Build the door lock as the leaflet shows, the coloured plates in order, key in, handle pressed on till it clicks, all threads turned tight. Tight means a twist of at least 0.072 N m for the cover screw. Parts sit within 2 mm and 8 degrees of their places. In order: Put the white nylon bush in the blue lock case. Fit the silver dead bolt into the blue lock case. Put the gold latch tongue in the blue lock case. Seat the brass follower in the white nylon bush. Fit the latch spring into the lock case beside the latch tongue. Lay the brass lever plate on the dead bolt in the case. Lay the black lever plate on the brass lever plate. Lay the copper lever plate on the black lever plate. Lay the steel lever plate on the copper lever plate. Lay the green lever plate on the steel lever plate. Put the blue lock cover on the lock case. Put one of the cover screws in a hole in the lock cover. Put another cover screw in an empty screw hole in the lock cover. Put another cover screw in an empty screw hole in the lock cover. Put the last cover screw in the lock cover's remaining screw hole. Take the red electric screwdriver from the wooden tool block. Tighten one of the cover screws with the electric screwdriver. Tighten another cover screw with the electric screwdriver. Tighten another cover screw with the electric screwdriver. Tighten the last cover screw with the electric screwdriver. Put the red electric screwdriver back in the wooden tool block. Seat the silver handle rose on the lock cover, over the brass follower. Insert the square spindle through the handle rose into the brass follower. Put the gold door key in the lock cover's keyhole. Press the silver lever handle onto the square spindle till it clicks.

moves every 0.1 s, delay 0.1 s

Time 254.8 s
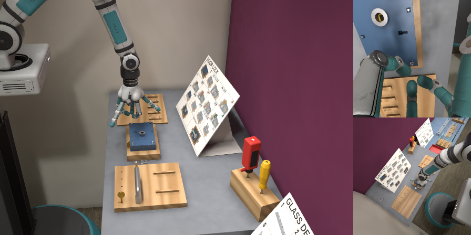C532 R459704583499600500439499579017t500484633i613463629m509513633r490513633l388464630e418549573

R492499510 B506488500
R492499510 B506487499
R491499511 B506487499
R490499511 B506486500
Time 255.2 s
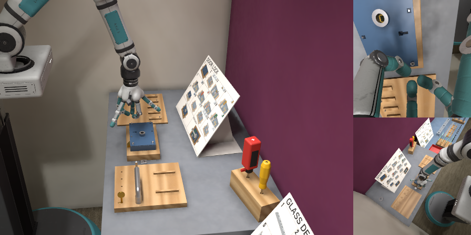C532 R459704583499600500439499579017t500484633i613463629m509513633r490513633l388464630e420548571

R490499511 B506486500
R490499512 B506485500
R490500512 B507485500
R490500513 B507484500
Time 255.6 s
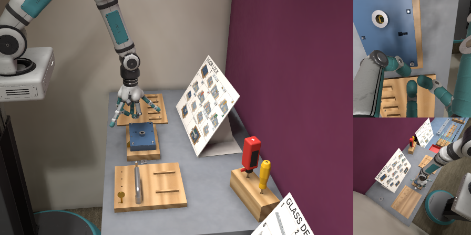C532 R459704583499600500439499579017t500484633i613463629m509513633r490513633l388464630e422548569

R490499513 B507484499
R489499513 B507484499
R489499512 B507484500
R489499513 B507484500
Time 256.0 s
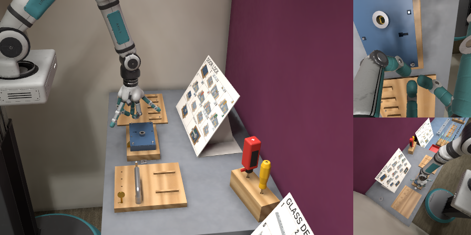C532 R459704583499600500439499580017t500484633i613463629m509513633r490513633l388464630e424547567

R489499513 B508484499
R489499513 B508484499
R490499513 B507484500
R490499513 B507484500
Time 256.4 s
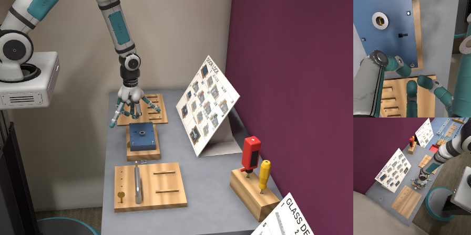C532 R459704582499600500440499580017t500484633i613463629m509513633r490513633l388464630e426547564

R489499513 B507484500
R490499513 B507485499
R490499512 B507485499
R490499512 B507485500
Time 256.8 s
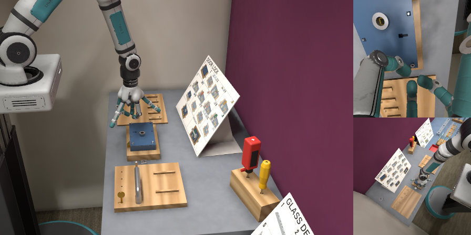C532 R459704582499600500440499580017t500484633i613463629m509513633r490513633l388464630e428547562

R490499512 B507485500
R491499512 B506485500
R491499511 B506486500
R491499510 B506487500
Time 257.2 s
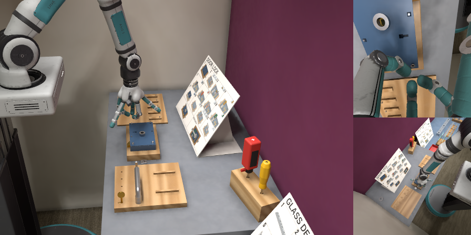C532 R459704582499600500440499580017t500484633i613463629m509513633r490513633l388464630e429547559

R491499510 B506487499
R492500510 B506488499
R492499509 B505488500
R493499509 B505489500
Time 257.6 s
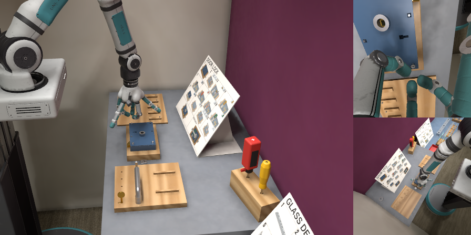C532 R459704582499600500440499580017t500484633i613463629m509513633r490513633l388464630e430547557

R493499508 B505490500
R493499507 B504491499
R494499507 B504491500
R494499506 B504492500
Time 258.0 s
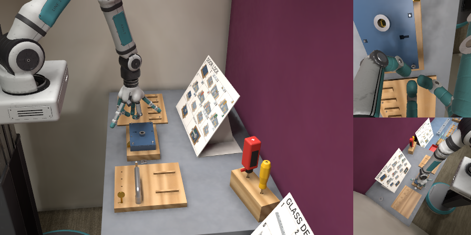C532 R459704582499600500440499580017t500484633i613463629m509513633r490513633l388464630e431547556

R495499505 B503492500
R495499504 B503493500
R495499503 B503494500
R496499503 B502496500
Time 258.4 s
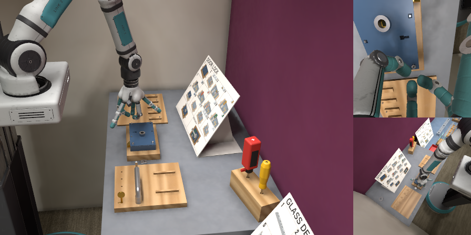C532 R459704581499600500440499580017t500484633i613463629m509513633r490513633l388464630e432547554

R497500503 B501496500
R497499502 B501497500
R498499500
B501499499
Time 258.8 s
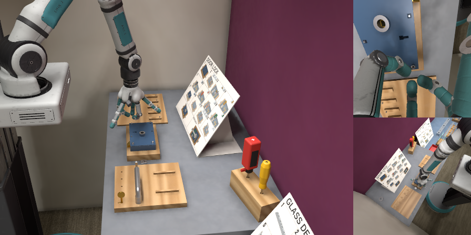C532 R459704581499600500440499580017t500484633i613463629m509513633r490513633l388464630e432548553

hold
R499499499
hold
hold
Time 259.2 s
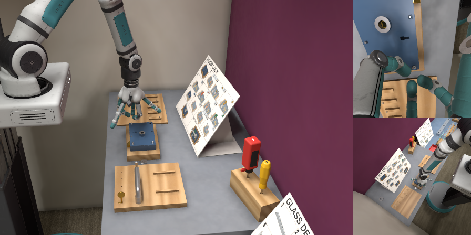C532 R460704581499600500440499580017t500484633i613463629m509513633r490513633l388464630e432548553

hold
hold
Rt500494505i498501502m504505505r497505505l501500501
Rt500478513i490504508m515521515r485521515l509503507
Rt500451517i480507514m530541517r470542517l518506513
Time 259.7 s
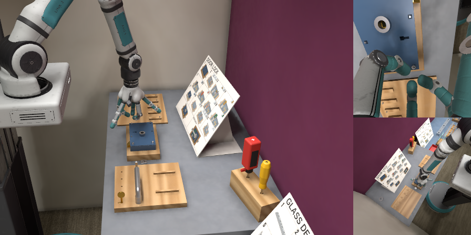C532 R459704581499600500440499580023t500480636i612464630m511516636r489515636l389464631e432548553

Rt500439509i477507514m537551508r463552508l522507513
Rt500454500i482505509m528539499r472539499l518506509
Rt500473496i490503505m517523495r484523495
Rt500489497m507509497r493509497
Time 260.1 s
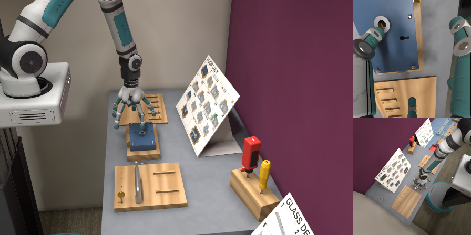C532 R459704581499600500440499580149t500417648i588471645m548567649r452567649l412471645e432548553

hold
hold
R509494491500507500500t500503500i499501500m500499500r500499500l502501501
R521488483500514500500t500510500i496502500m497496500r503496500l506502501
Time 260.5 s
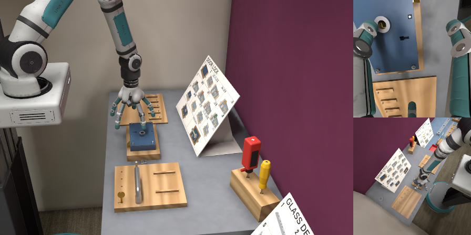C532 R460704581499600500441499580158t500410646i586472647m553573647r447573647l415472646e432548553

R530482476500520500500t500512500i493502500m495494500r505494500l509503500
R534480472500525500500t500510500i491503500m494492500r506492500l510503500
R536479470499529499500t500507500i490503500m494492500r506492500l510503500
R536479471499531499500t500505500i490503500m494492500r506492500l509503500
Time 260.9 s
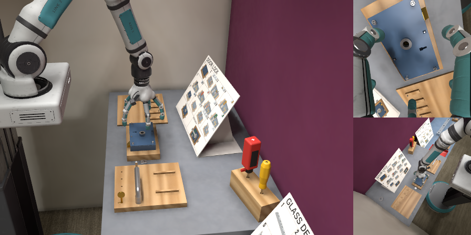C532 R473697570498600501470499595142t500424647i576475647m547565647r453565647l425476647e435544544

R536480472499532500500t500504500i490503500m494492500r506492500l510503500
R535481472499533500500t500504500i490503500m494491500r506492500l510503500
R534481473499533499500t500505500i490503500m494491500r506491500l511504500
R532481474499532499500t500507500i490503500m494491500r506491500l511504500
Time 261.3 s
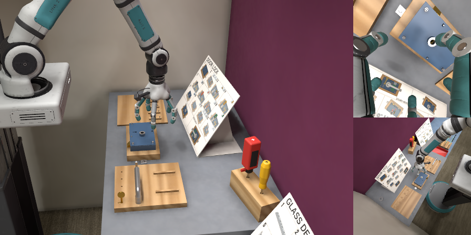C532 R488689558499600500517500599121t500429647i564479647m540554647r460555647l437479647e438541534

R531482475499532500500t500508500i490503500m493491500r506491500l511504500
R531482475500532500500t500508500i490504500m493491500r506491500l511503500
R531483475500533499500t500508500i489504500m493491500r507491500l511503500
R530483475499533499500t500508500i489504500m493491500r507491500l511503500
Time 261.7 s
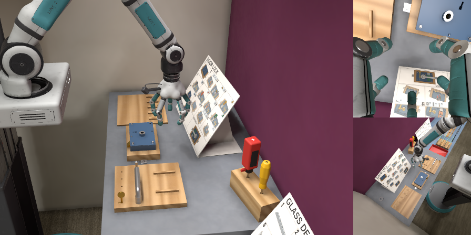C532 R501681548499600500561500579097t500439647i552483647m532544647r467544647l450484647e440541527

R529483475499532500500t500508500i489503500m493491500r507491500l511504500
R529483476499532500500t500509500i493502500m497495500l505502500
R530483476500533499500t500510500i494502500m497495500r504495500l505502500
R530482476500533499500t500511500i495502500m498496500r503496500
